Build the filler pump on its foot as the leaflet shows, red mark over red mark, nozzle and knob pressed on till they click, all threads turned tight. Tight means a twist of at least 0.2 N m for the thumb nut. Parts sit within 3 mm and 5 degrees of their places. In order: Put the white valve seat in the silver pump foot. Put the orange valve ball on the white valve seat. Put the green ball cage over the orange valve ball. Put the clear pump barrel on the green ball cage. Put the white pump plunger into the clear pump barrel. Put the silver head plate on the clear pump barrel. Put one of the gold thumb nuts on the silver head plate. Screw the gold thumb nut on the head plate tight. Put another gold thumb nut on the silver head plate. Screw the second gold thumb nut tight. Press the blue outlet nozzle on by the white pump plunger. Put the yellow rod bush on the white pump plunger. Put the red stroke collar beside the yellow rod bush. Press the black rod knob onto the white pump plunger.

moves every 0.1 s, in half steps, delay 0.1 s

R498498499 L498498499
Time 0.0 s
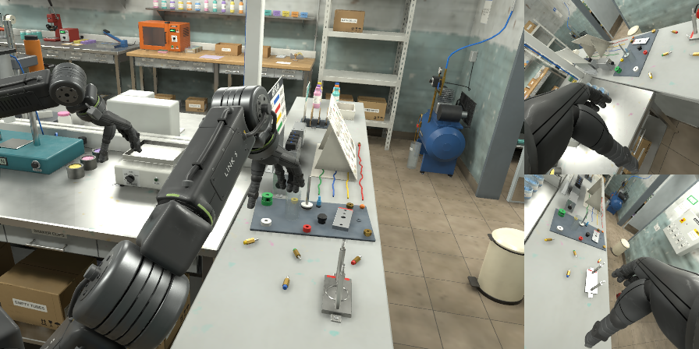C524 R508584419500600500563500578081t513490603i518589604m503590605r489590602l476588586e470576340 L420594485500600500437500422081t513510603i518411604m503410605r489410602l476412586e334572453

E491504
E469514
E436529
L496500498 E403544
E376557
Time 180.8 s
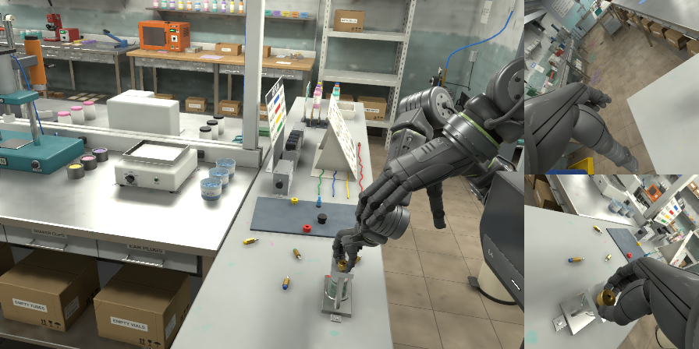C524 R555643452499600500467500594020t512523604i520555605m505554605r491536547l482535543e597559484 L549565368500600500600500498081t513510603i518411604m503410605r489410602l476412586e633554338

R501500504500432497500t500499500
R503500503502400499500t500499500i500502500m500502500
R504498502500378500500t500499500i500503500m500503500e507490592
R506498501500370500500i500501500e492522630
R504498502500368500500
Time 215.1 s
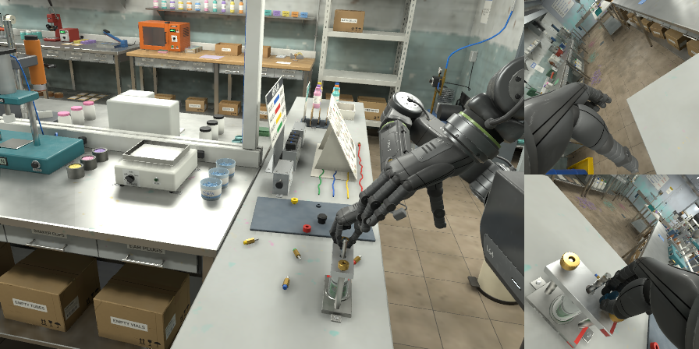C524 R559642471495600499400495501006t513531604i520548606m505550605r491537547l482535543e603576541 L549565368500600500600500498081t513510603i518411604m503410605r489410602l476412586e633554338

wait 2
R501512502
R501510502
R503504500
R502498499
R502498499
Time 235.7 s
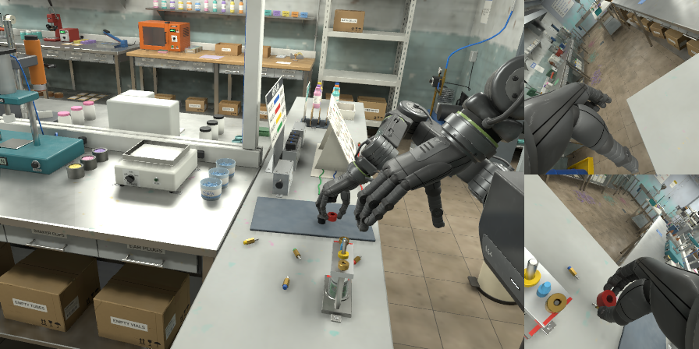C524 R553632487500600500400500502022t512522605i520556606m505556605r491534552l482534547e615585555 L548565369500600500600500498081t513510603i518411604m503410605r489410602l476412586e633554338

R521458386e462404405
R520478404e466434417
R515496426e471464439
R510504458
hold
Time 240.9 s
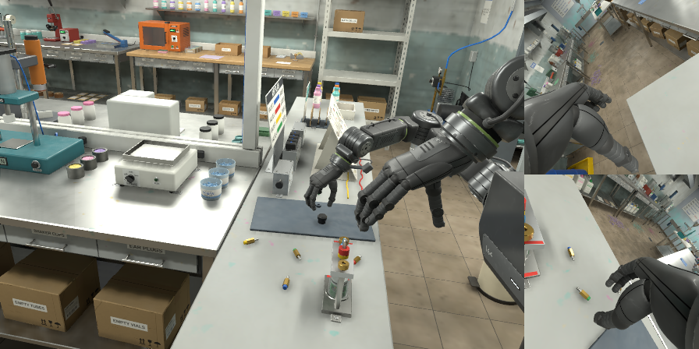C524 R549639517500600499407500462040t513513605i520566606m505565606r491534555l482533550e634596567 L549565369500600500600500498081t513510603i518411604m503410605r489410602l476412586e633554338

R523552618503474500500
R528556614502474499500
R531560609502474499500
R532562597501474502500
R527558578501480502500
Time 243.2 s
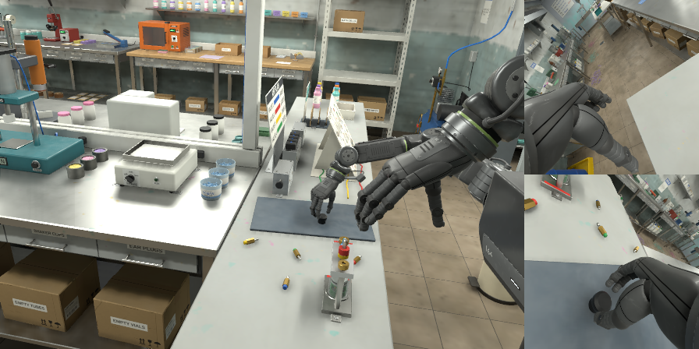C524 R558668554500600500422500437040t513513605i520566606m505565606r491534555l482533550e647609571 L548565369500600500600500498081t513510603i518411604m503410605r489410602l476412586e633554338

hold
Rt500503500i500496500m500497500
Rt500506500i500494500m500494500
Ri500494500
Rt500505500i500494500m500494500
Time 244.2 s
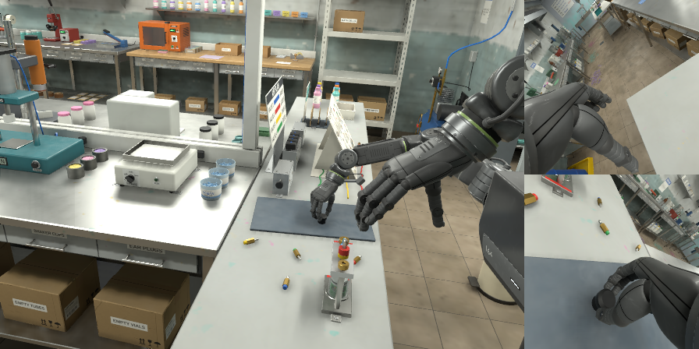C524 R558670554500600500422500437027t513519605i520558605m505559605r491534554l482533549e647609571 L549565369500600500600500498081t513510603i518411604m503410605r489410602l476412586e633554338

Rl500500498
hold
hold
R498474488502502499500
R491450473502504499500
R483426447500512500500r500501499
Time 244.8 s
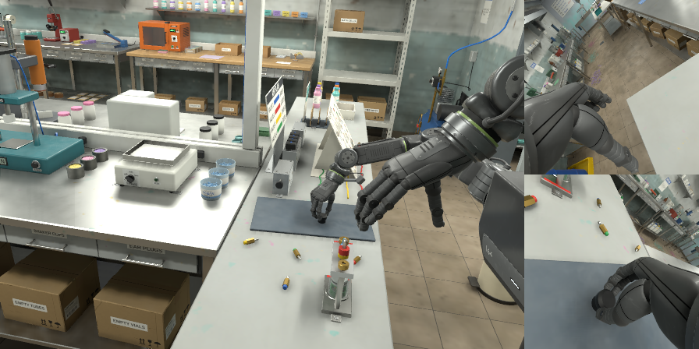C524 R558669554500600500422500437027t512519605i520558606m505558606r491534552l482533547e647609571 L548565369500600500600500498081t513510603i518411604m503410605r489410602l476412586e633554338

R477416424500518500500
R473416406500524500500
R473420396500526500500
R475426389498526501500
R480428385498524501500e447458486
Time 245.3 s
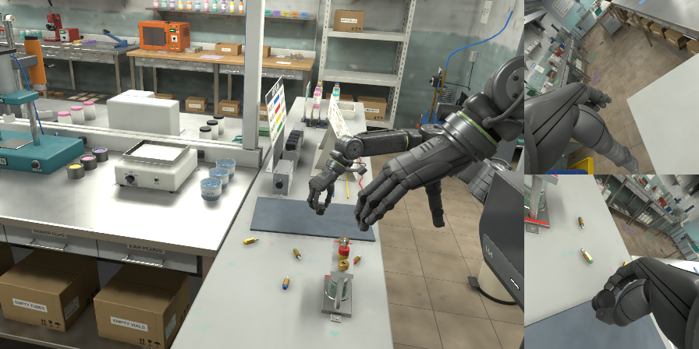C524 R552651535501600501413501450027t512519605i520558606m505558606r491535551l482533547e643605570 L549565369500600500600500498081t513510603i518411604m503410605r489410602l476412586e633554338

R484432382498524501500
R489434381500524500500
R495438379498524501500
R499440378498526501500
R506444377498526501500e428434452
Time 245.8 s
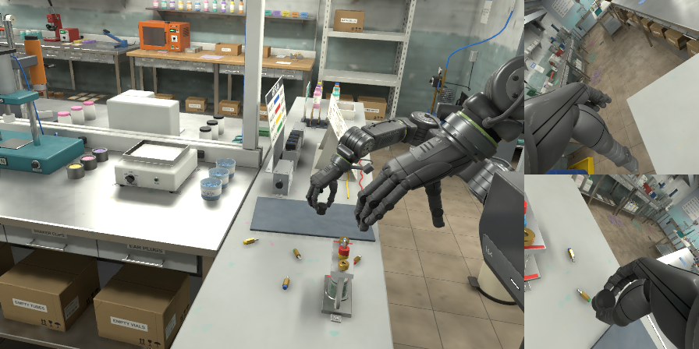C524 R549636509500600501406500467027t512519605i520558606m505558606r491535551l482533547e630595566 L548565369500600500600500498081t513510603i518411604m503410605r489410602l476412586e633554338

R510446376498526501500e428426442
R518448375500526500500
R523452376500526500500
R530460378497528500500e435426413
R534468383497528500500e449412402
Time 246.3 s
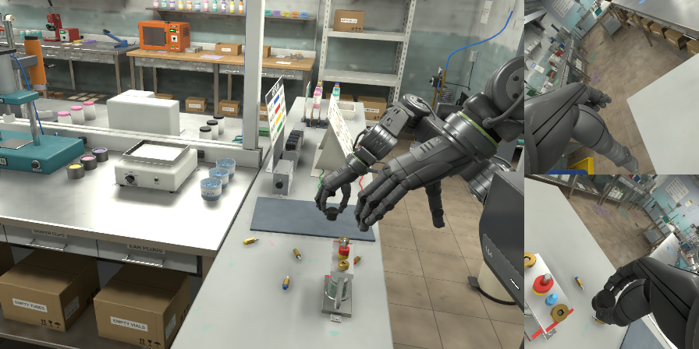C524 R551626484500600501401500485027t512519605i520558606m505558606r491535551l482533547e614580553 L548565369500600500600500498081t513510603i518411604m503410605r489410602l476412586e633554338

R532484402498524501500e467416405
R525498429500518500500e482432420
R516506459e491462451
Re495482478
hold
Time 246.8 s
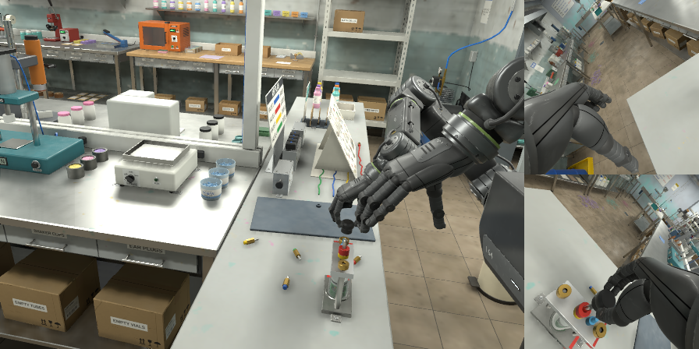C524 R557623464500600501400500501027t512519605i520558606m505558606r491535551l482533547e607564534 L549565368500600500600500498081t513510603i518411604m503410605r489410602l476412586e633554338

hold
hold
hold
Rt502507499
R503500503
hold
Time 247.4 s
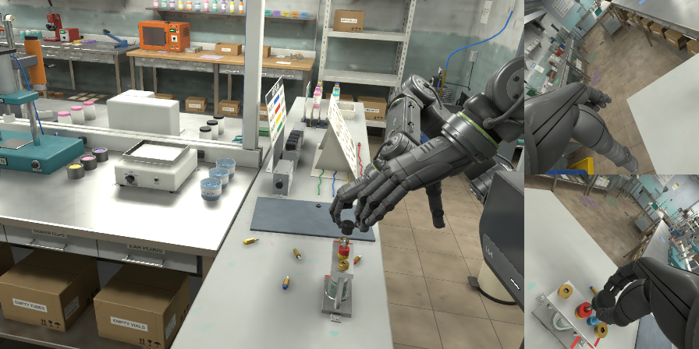C524 R557623464500600500400500501027t513519605i520558606m505558606r491535551l482533547e607563534 L549565368500600500600500498081t513510603i518411604m503410605r489410602l476412586e633554338

hold
hold
Rt499507499
hold
hold
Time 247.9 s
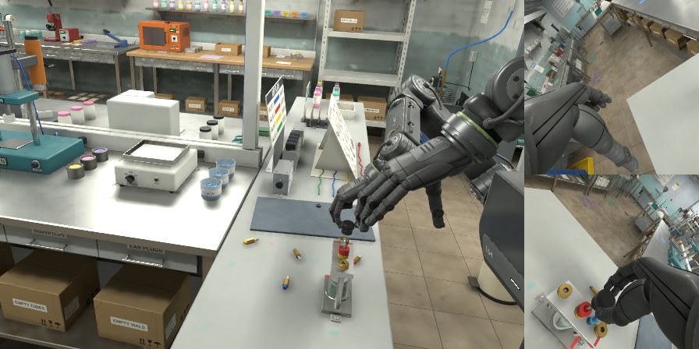C524 R557623464500600500400500501027t513519605i520558606m505558606r491535551l482533547e607563534 L548565368500600500600500498081t513510603i518411604m503410605r489410602l476412586e633554338

R501510502
R501522502
R501526502
R504522502
R504518502
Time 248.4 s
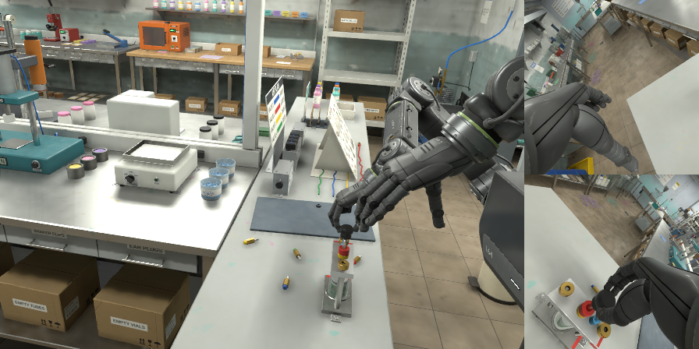C524 R557627464500600500400500501027t513519605i520558606m505558606r491535551l482533547e606564534 L548565368500600500600500498081t513510603i518411604m503410605r489410602l476412586e633554338

R504516502
R501516502
R501514502
R501510502
hold
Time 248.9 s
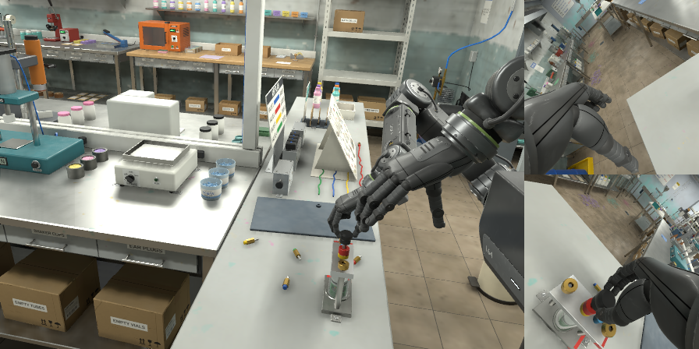C524 R557630464500600500400500501027t513519605i520558606m505558606r491535551l482533547e605566534 L549565368500600500600500498081t513510603i518411604m503410605r489410602l476412586e633554338

hold
hold
Rt502518495i500492498m500492497
Rt504532487i498484495m500485493l500501499
Rt506545475i497477491m499478488r500501498l500501498
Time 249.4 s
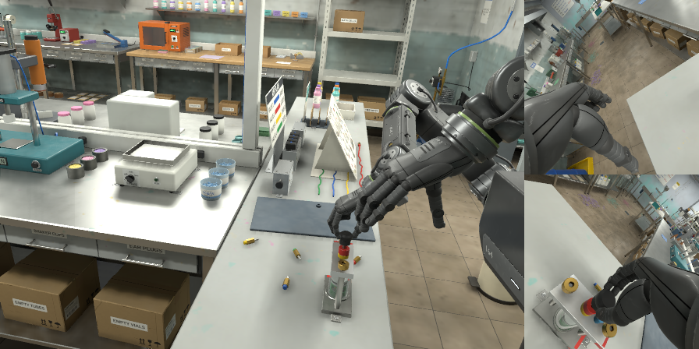C524 R557631464500600500400500501025t513519605i520557606m505557606r491535551l482533547e604566534 L549565368500600500600500498081t513510603i518411604m503410605r489410602l476412586e633554338

hold
R501502502i497476490m498477488r500500498l500501498
R503508500r500501498
R503512500t507543475m496476488l500501498
R501516502
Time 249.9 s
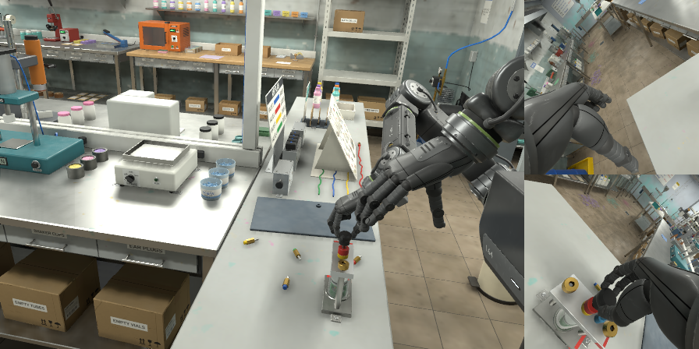C524 R557631464500600500400500501021t511522604i526553605m503558605r492536548l481535544e604566534 L549565368500600500600500498081t513510603i518411604m503410605r489410602l476412586e633554338

R501522502i490481492r500500499
R501526502
R501528502t508542476m496476489
Rt510542477i494478491
R501516504
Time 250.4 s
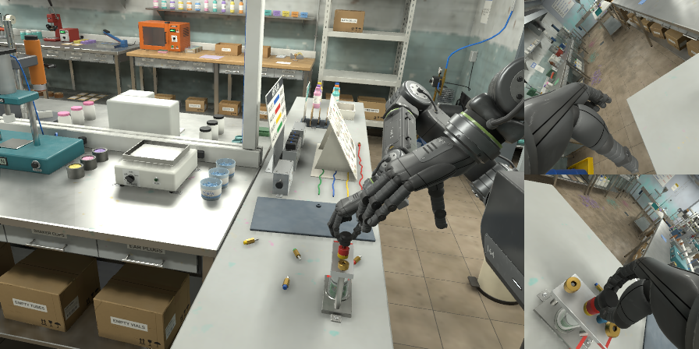C524 R557632464499600500400499501023t508521604i519556605m508558604r492536547l481535543e603567534 L549565368500600500600500498081t513510603i518411604m503410605r489410602l476412586e632554338

R501504504e503496497
R501496504
hold
R504498505
hold
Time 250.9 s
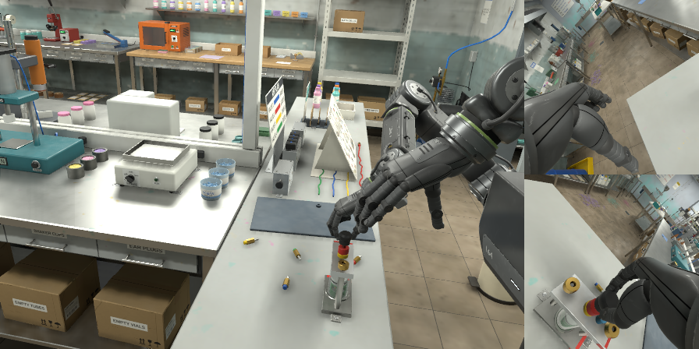C524 R557632464501600500400501501024t508520604i516556605m507558605r492536547l481535543e604566533 L548565368500600500600500498081t513510603i518411604m503410605r489410602l476412586e632554338

hold
hold
Rt507538483i502480493m497481492r500501499
Rt505531489i502484495m498485495l500500499
R501496502t503522494i502488497m498489497
